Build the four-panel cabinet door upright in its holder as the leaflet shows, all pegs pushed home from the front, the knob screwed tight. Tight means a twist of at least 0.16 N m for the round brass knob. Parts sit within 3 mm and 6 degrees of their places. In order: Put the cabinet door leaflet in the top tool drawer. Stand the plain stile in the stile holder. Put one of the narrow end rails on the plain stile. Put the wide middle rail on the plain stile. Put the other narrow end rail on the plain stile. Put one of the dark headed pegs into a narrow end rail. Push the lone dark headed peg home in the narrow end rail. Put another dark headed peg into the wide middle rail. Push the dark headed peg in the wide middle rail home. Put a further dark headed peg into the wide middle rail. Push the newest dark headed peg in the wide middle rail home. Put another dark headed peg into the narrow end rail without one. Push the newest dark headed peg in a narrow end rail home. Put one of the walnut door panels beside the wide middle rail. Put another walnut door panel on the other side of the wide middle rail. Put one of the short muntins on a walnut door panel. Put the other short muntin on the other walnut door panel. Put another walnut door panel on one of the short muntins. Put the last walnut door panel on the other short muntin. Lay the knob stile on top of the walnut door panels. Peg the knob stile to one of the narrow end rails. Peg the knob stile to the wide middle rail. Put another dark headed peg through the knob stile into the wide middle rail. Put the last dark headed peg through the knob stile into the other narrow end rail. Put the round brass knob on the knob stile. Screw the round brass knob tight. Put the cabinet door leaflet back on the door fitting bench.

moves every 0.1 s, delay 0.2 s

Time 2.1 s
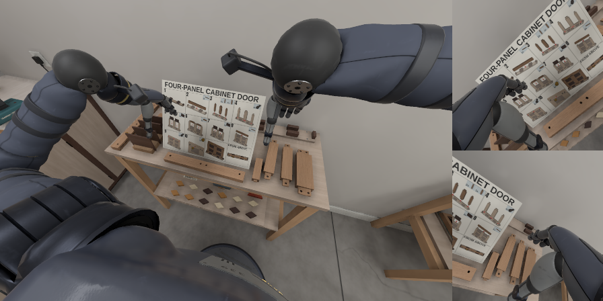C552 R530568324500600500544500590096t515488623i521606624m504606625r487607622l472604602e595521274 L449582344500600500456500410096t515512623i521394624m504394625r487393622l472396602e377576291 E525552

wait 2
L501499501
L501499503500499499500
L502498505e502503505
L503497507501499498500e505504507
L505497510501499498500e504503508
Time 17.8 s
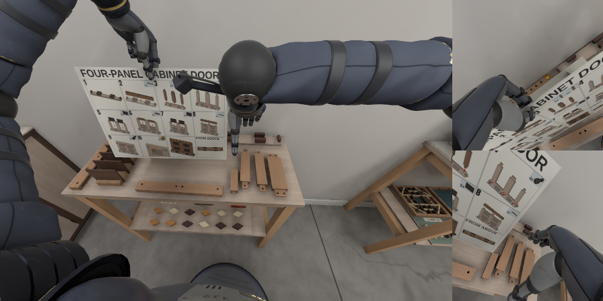C548 R508569328500600500522500598096t515488623i521606624m504606625r487607622l472604602e583523293 L449542361498597477492477403000t515458624i521446625m506446624r490457556l478459551e393535309 E512547

R500489500e500487501 L500487500e499487499
hold
hold
hold
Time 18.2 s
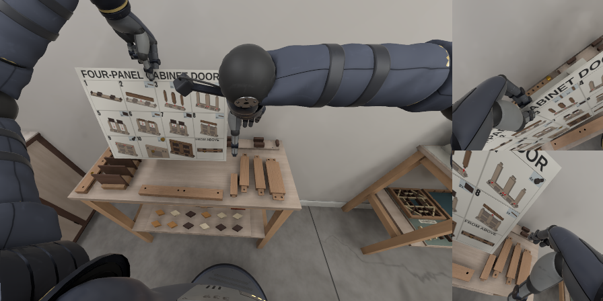C548 R508570328500600500522500598096t515488623i521606624m504606625r487607622l472604602e583522294 L449543361498597477492477403000t515458623i521446625m506446624r490457556l478459551e393534309 E512547

hold
hold
B500500501
B500500505
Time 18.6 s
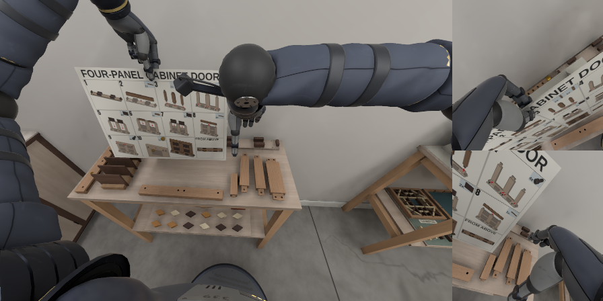C548 R508570328500600500522500598096t515488623i521606624m504606625r487607622l472604602e583522294 L449543361498597477492477403000t515458623i521446625m506446624r490457556l478459551e393534309 E512547

B500500511
B500500518
R499499499 L499499499 B500500524
L498499499t502474487m499513493 B500500530
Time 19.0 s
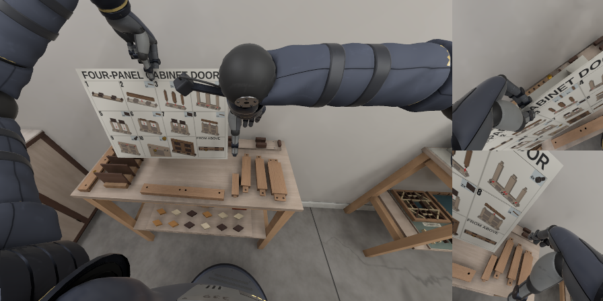C548 R508570328500600500522500598096t515488623i521606624m504606625r487607622l472604602e583522294 L449543361498597477492477403000t515458623i521446625m506446624r490457556l478459551e392534309 E512547

B500500535
R499500499 L499499499m497514492 B500500540
Lt502473487i499513494m496515491 B500500546
B500500551
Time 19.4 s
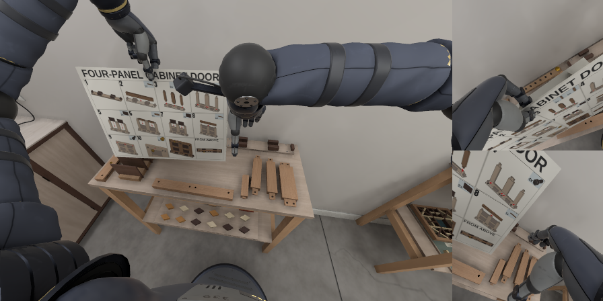C548 R508570328500600500522500598096t515488623i521606624m504606625r487607622l472604602e583522294 L448543361498597477492477403000t515459624i521447625m509447624r490457556l478459551e392534309 E512547

B500500556
Li498512495m500512494 B500500560
Li498511495m501510495 B500500564
B500500568
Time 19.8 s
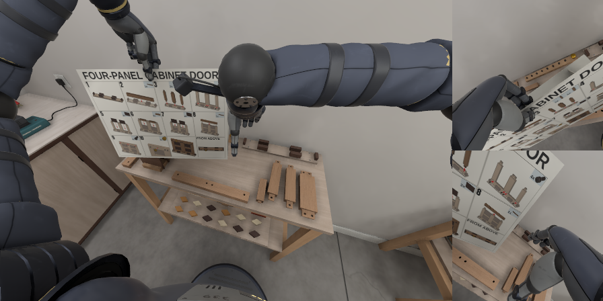C548 R507570328500600500522500598096t515488623i521606624m504606625r487607622l472604602e584522292 L448543361498597477492477403000t514459624i523447625m504447624r490457556l478459551e395534311 E512547

R499499500 Lm499512493 B500500572
L499499499 B500500575
B500500578
Li498512495m503510495 B500500580
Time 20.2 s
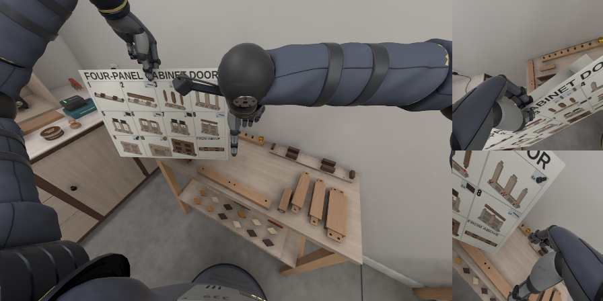C548 R507570328500600500522500598096t515488623i521606624m504606625r487607622l472604602e585522291 L448543361498597477492477403000t514458624i523446625m504446624r490457556l478459551e395534312 E512547

L500498498m503509496 B500500581
B500500583
Li497512495m499513493 B500500584
B500500585
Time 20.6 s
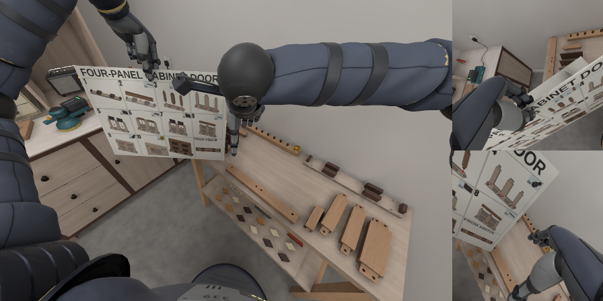C548 R507570328500600500522500598096t515488623i521606624m504606625r487607622l472604602e585522291 L448543361498597477492477403000t515458624i524446625m506446625r490457556l478459551e395534312 E512547

Lm501512493 B500500585
Lm503509495 B500500585
B500500584
Lm500511494 B500500582
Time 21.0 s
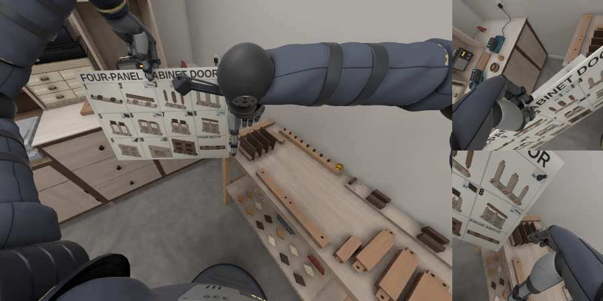C548 R507570328500600500522500598096t515488623i521606624m504606625r487607622l472604602e585522291 L448543361498597477492477403000t515458624i524446625m504447624r490457556l478459551e395534312 E512547

B500500580
B500500578
B500500576
B500500573
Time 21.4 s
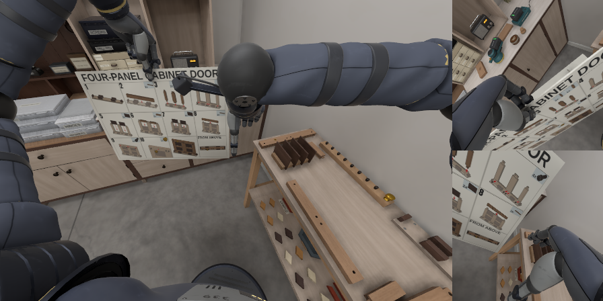C548 R507570328500600500522500598096t515488623i521606624m504606625r487607622l472604602e583522294 L448543361498597477492477403000t515458624i524446625m504446624r490457556l478459551e392534309 E512547

B500500569
R501500499 Lt500474487i497513494m502511495 B500500565
B500500562
B500500557
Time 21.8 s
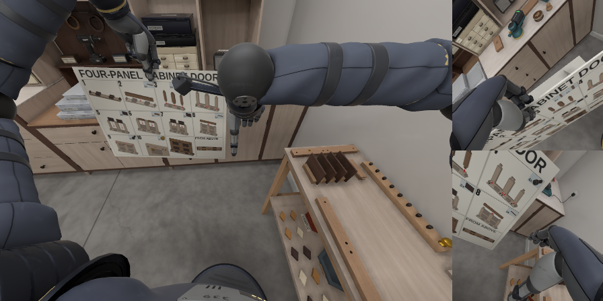C548 R507570328500600500522500598096t515488623i521606624m504606625r487607622l472604602e585522292 L448543361498597477492477403000t515458624i524445625m504446624r490457556l478459551e395534311 E512547

Li496512495m498514493 B500500552
L502499500 B500500547
B500500542
B500500536
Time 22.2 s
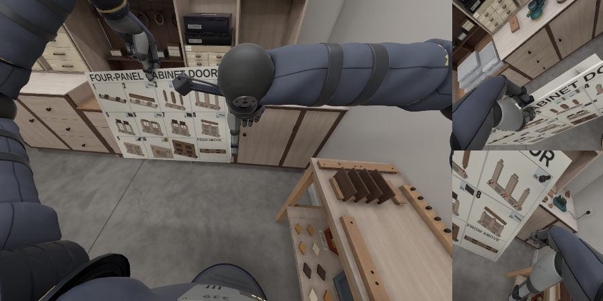C548 R507570328500600500522500598096t515488623i521606624m504606625r487607622l472604602e583522294 L448543361498597477492477403000t515458624i525446625m505446625r490457556l478459551e393534309 E512547

Lt502474487i496513494m500512493 B500500531
R502500499 B500500525
B500500519
L502498500i497515493m501511494 B500500513
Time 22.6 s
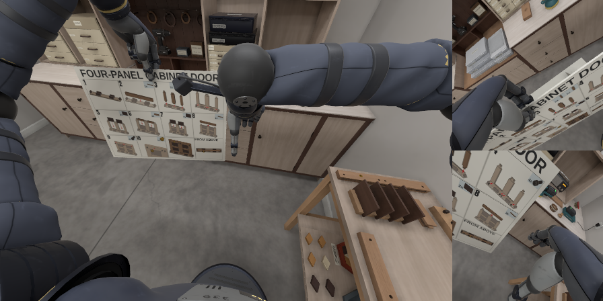C548 R507570328500600500522500598096t515488623i521606624m504606625r487607622l472604602e584522293 L448543361498597477492477403000t515458624i523446625m504446625r490457556l478459551e394534310 E512547

B500500507
B501500502
R501499499 Lt501474487m499512493 B505500499
L501499500 B512500499
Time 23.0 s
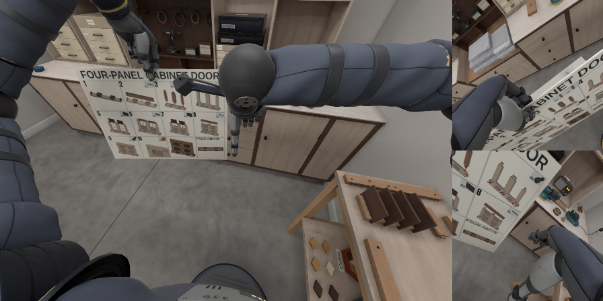C548 R508570328500600500522500598096t515488623i521606624m504606625r487607622l472604602e583522294 L449543361498597477492477403000t515458624i522446625m506446625r490457556l478459551e393534309 E512547

B519500499
B524500499
B530500499
B536500499
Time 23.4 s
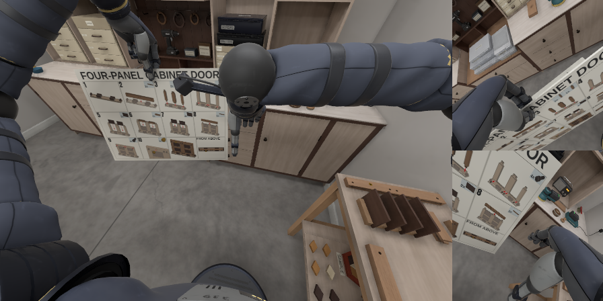C547 R508570328500600500522500598096t515488623i521606624m504606625r487607622l472604602e583522293 L449543361498597478492478403000t514458623i522446625m505446624r490457556l478459551e393534309 E512547

B541500499
B546500499
B551500499
B555500499
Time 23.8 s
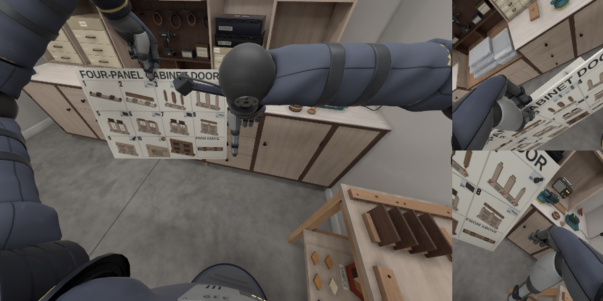C548 R508570328500600500522500598096t515488623i521606624m504606625r487607622l472604602e583522292 L449543361498597478492477403000t514458623i522446625m505446624r490457556l478459551e392534307 E512547

B559500499
B562500499
B565500499
B568500499
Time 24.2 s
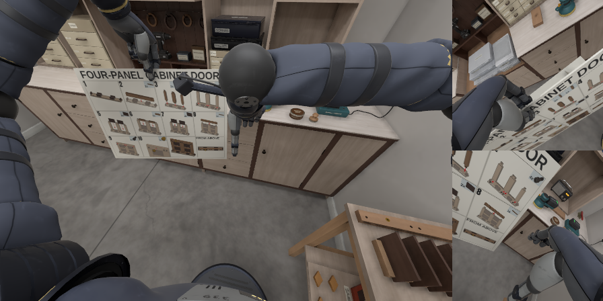C548 R508570328500600500522500598096t515488623i521606624m504606625r487607622l472604602e582522291 L449543361498597477492477403000t514458623i522445625m505446624r490457556l478459551e392534306 E512547

B570500499
B571500498
B571500498
B572500499
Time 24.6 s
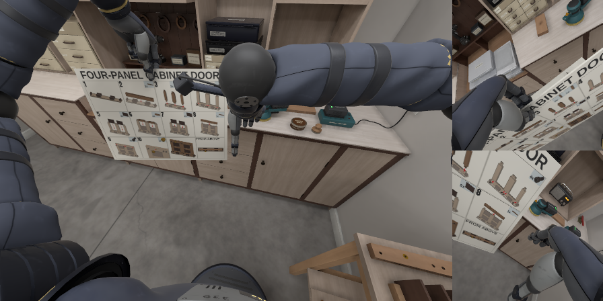C548 R508570328500600500522500598096t515488623i521606624m504606625r487607622l472604602e582522290 L449543361498597477492477403000t514458623i522446625m505446624r490457556l478459551e392534305 E512547

B571500499
B570500499
B569500499
B568500499
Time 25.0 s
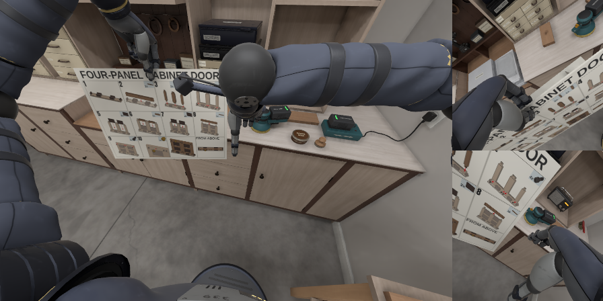C548 R508570328500600500522500598096t515488623i521606624m504606625r487607622l472604602e582522290 L449543361498597477492477403000t514458623i522446625m505446624r490457556l478459551e392534305 E512547

B565500498
B561500498
B558500499
B554500499
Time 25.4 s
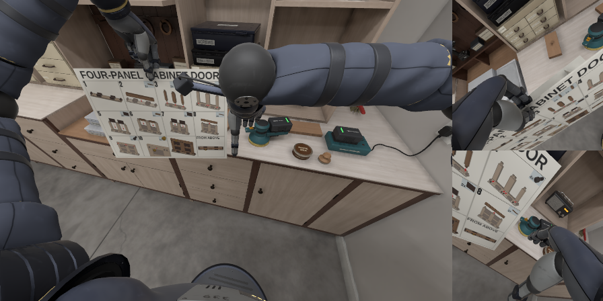C548 R508570328500600500522500598096t515488623i521606624m504606625r487607622l472604602e582522290 L449543361498597477492477403000t514458623i522446625m505446624r490457556l478459551e392534305 E512547

B550500499
B545500499
B540500500
B534500500
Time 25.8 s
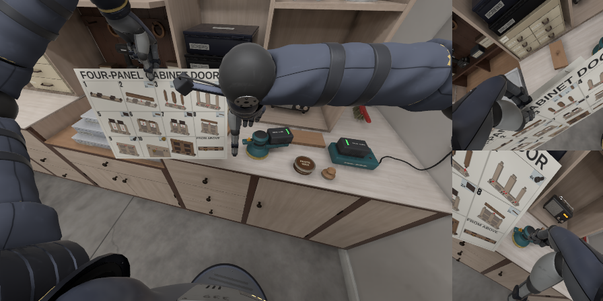C548 R508570328500600500522500598096t515488623i521606624m504606625r487607622l472604602e582522291 L449543361498597477492477403000t514458623i522446625m505446624r490457556l478459551e392534306 E512547

B529500499
B523500499
Lt501475488i498516493m501511494 B517500500
B510500500
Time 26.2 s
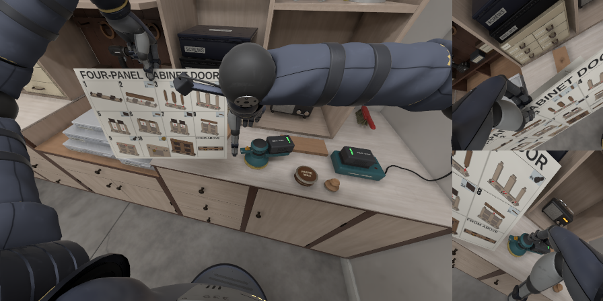C548 R508570328500600500522500598096t515488623i521606624m504606625r487607622l472604602e583522292 L449543361498597477492477403000t514458623i522446625m505446624r490457556l478459551e392534307 E512547

B504500500
Li498515493m498513493
hold
hold
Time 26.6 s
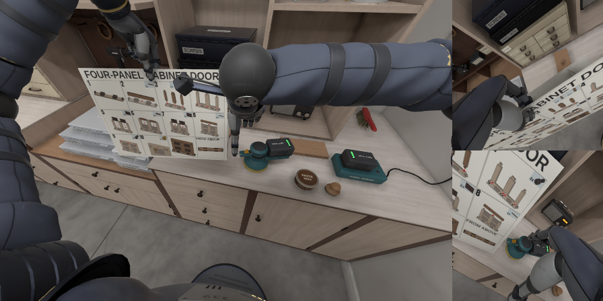C548 R508570328500600500522500598096t515488623i521606624m504606625r487607622l472604602e583522293 L449543361498597477492477403000t514458624i522447625m507446625r490457556l478459551e393534309 E512547

Li498513495m501512494
hold
hold
Lt502474487i497511495m498514492
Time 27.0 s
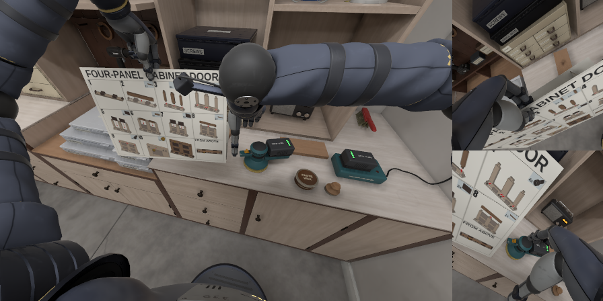C548 R508570328500600500522500598096t515488623i521606624m504606625r487607622l472604602e583522294 L449543361498597477492477403000t513458624i524447625m506446625r490457556l478459551e393534309 E512547

Lt503474487i497510495m497515491
hold
L501500500
L502509502500501500500t505473487i497509496m500513493
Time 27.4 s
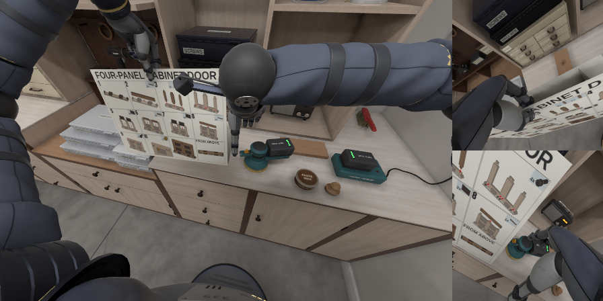C548 R508570328500600500522500598096t515488623i521606624m504606625r487607622l472604602e583522294 L449543361498597477492477403000t513459624i524448625m507445625r490457556l478459551e393534309 E512547

L504520504
L505527506500502500500i496512495m501511494
L506528507500502500500
L506528506500502500500t505474487i497513494m500513493
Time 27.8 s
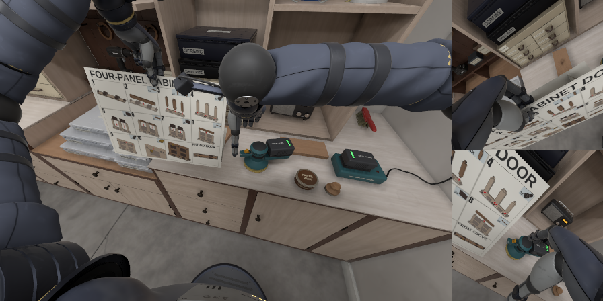C548 R508570328500600500522500598096t515488623i521606624m504606625r487607622l472604602e583522294 L450549363498597477491477403000t513458624i524446625m505446624r490457556l478459551e392536309 E512547

L506527505500502500500
L505525503
L504523503500501500500t506474487i496511495m498515492
L503521503
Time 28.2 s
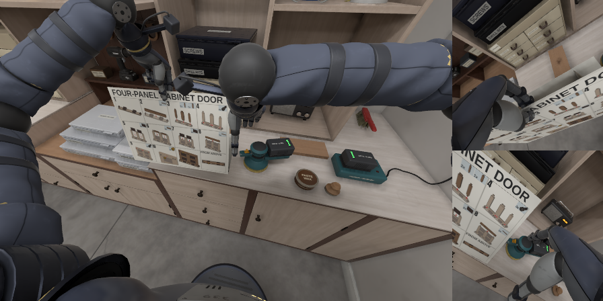C548 R508570328500600500522500598096t515488623i521606624m504606625r487607622l472604602e583522294 L452562365497597477488477403000t513458624i525448625m507445625r490457556l478459551e391542310 E512547

L502520502500501500500e497505498
L502519502i497513494m503510495
L502517501m504508496
L502518501500501500500
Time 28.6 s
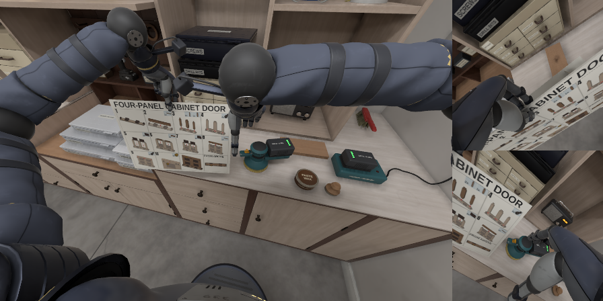C548 R508570328500600500522500598096t515488623i521606624m504606625r487607622l472604602e583522294 L453571367497597477487477404000t513459624i523446625m502448624r490457556l478459551e390545309 E512547

L502517501i497515493m499511494
L501510501m498514493
hold
Li496512495m502511494
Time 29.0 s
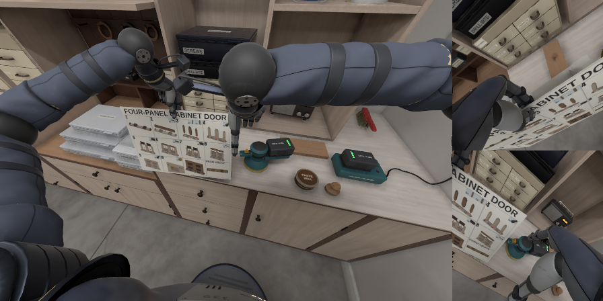C548 R508570328500600500522500598096t515488623i521606624m504606625r487607622l472604602e583522294 L454579367496597477486477404000t515458624i525447625m505446625r490457556l478459551e389548309 E512547

Lt505473487m504508496
hold
Li496515493m501510494
L501501500500502500500
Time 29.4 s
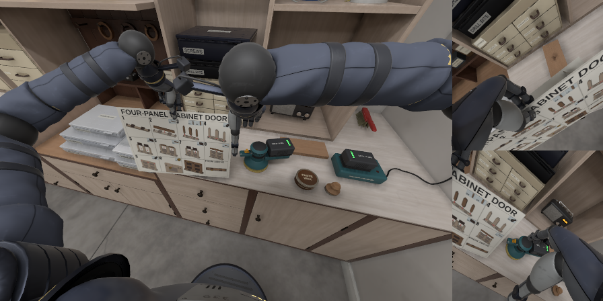C548 R508570328500600500522500598096t515488623i521606624m504606625r487607622l472604602e583522294 L454579367496597477486477404000t516459624i525446625m504447624r490457556l478459551e389549309 E512547

L501505500500505500500
L500508501500507500500t502474487i494513494m499512493
L500508501500508500500
L499509501500508500500
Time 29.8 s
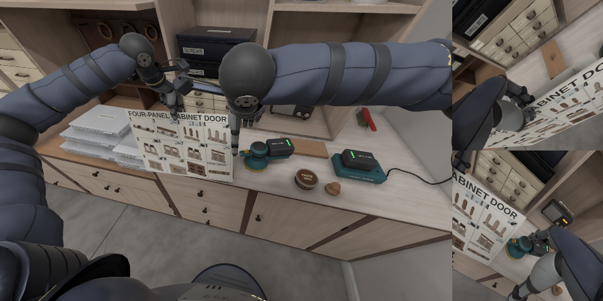C548 R508570328500600500522500598096t515488623i521606624m504606625r487607622l472604602e583522294 L454582368495597477480477405000t516459624i526447625m505446625r490457556l478459551e389550309 E512547

L500508502501507499500t504474488i497515493m502512494
L501508502501505499500i497516493m502510495
L501507503501503500500
L502507507501501500500i495514493m499512493
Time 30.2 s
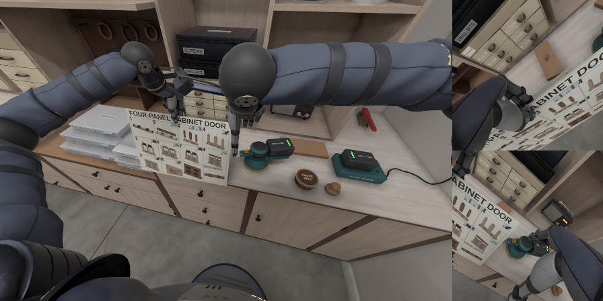C548 R508570328500600500522500598096t515488623i521606624m504606625r487607622l472604602e583522294 L454585369493597479471478407000t516459624i525446625m506447624r490457556l478459551e388551308 E512547

L504507512502500499500
L505507515503500499500i496516493
L504507516504500499500
L504507515504500499500
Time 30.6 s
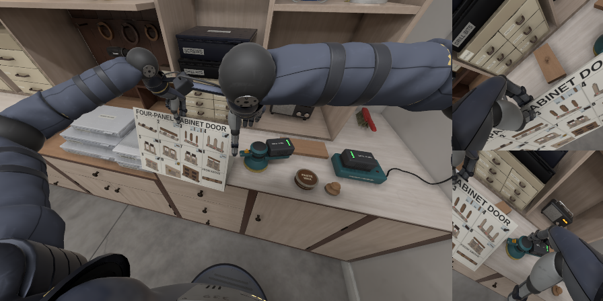C548 R508570328500600500522500598096t515488623i521606624m504606625r487607622l472604602e583522294 L455588373494598481469480407000t516458624i524446625m507446624r490457556l478459551e389553309 E512547

L504507514503500499500
L504507512503500499500t503475488m498514493e504500504
L503507510503500499500
L503508509m496515492
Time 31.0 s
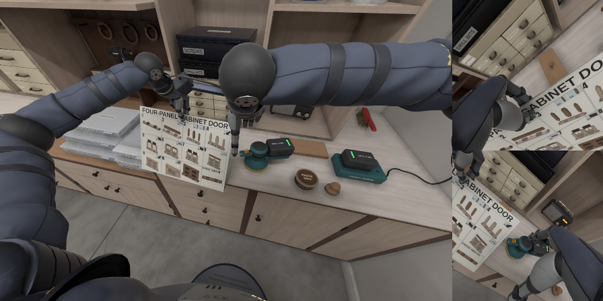C548 R508570328500600500522500598096t515488623i521606624m504606625r487607622l472604602e583522294 L457591380495599486468485406000t515458624i523446625m508445625r490457556l478459551e392554312 E512547

L503511510502500499500
L502512510
Lt504471485i497514493m496512493
hold
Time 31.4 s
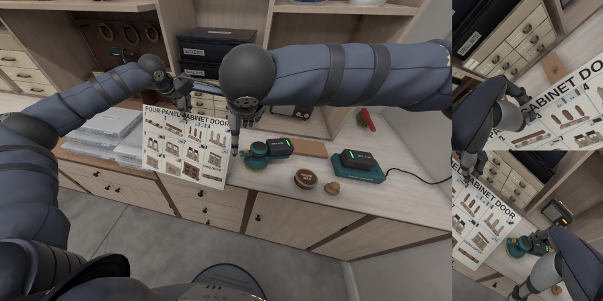C547 R508570328500600500522500598096t515488623i521606624m504606625r487607622l472604602e583522295 L459591384497599490468489406000t515459624i523447625m509447625r490457556l478459551e393555314 E512547

hold
hold
L499509501
L500505500
L499503499
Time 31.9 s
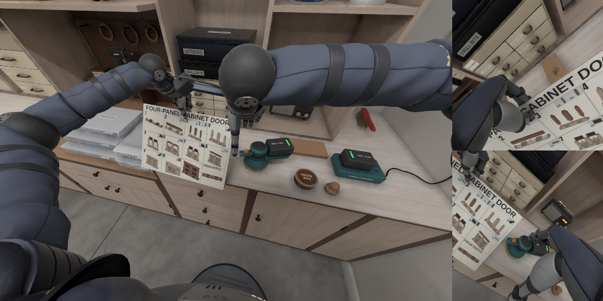C547 R508570328500600500522500598096t515488623i521606624m504606625r487607622l472604602e583522295 L459591385497599490468489406000t514458623i522446625m507446625r490457556l478459551e393555314 E512547

L499501496
L498501493499500500500
L498501491498500501500
L497500491t504474487m498514492
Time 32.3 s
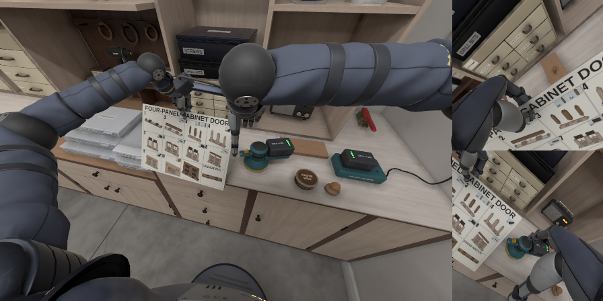C548 R508570328500600500522500598096t515488623i521606624m504606625r487607622l472604602e583522294 L458591383496599489468488406000t514458623i522446625m507446625r490457556l478459551e393554313 E512547

L497502491498500501500
L498503493
L499504496499500500500
hold
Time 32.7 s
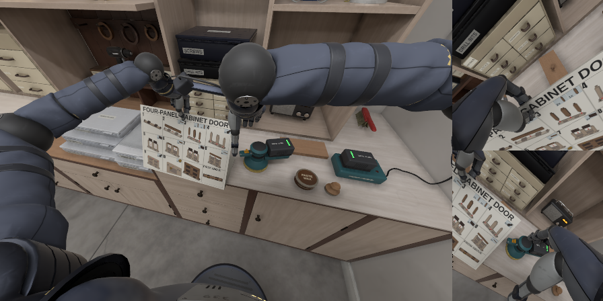C548 R508570328500600500522500598096t515488623i521606624m504606625r487607622l472604602e583522294 L457590380495599487469486406000t515457623i522446625m509446625r490457556l478459551e391554311 E512547

hold
L499506498t502486495i499508497m497508496
Lt500501500i500501500m500501500
Lt500502500i500499500m501499500
Lt500503500i500498500m501498500
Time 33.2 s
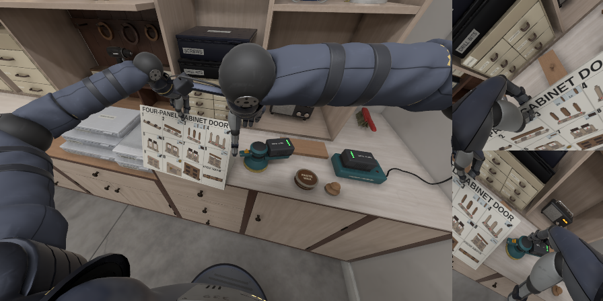C548 R508570328500600500522500598096t515488623i521606624m504606625r487607622l472604602e583522294 L457590379496599487469486406000t515457623i522445625m509445625r490457556l478459551e391554311 E512547

Lt500503500i500496500m501497499
Lt500508500i500492499m500492499r500501502l500501501
Lt500517501i500488500m500486500r500500504l501503503
Lt500523501i500486500m498481500r500501504l501502505
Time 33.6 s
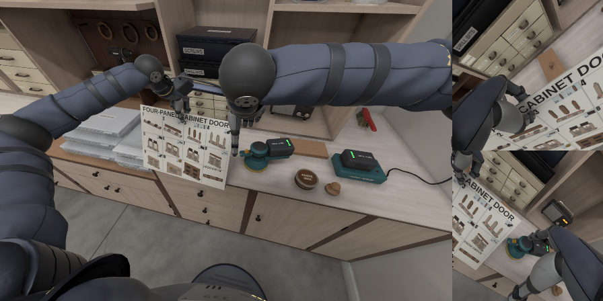C548 R508570328500600500522500598096t515488623i521606624m504606625r487607622l472604602e583522294 L457592379495599486469485406003t515461623i523442625m510442625r490457556l478459551e391554311 E512547

Li501482500
Li501485499m497491500r500503504
Li501493500m498497500r500502504l500500502
Lt501502500i500500501r500501505
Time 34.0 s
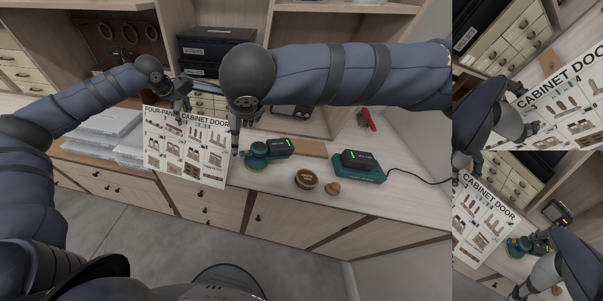C548 R508570328500600500522500598096t515488623i521606624m504606625r487607622l472604602e583522294 L457592379495599486469485406043t514482624i523425625m508423625r490458560l479461555e391555311 E512547

Li500503500r500500502l500500502
Li500502500r500500502l500500502
L501499501
L502498505
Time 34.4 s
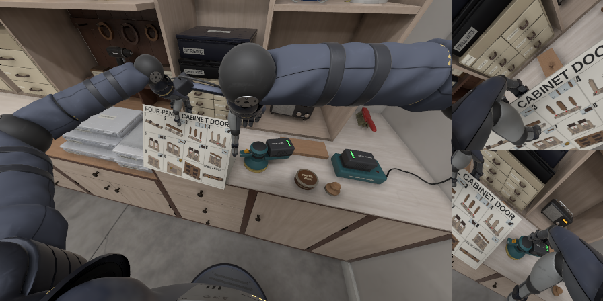C548 R508570328500600500522500598096t515488623i521606624m504606625r487607622l472604602e583522294 L457592379495599486469486406051t515486624i524420625m506420625r490460565l479461558e391554311 E512547

L502496507l500500501
L502494508
L503489509
L504483511
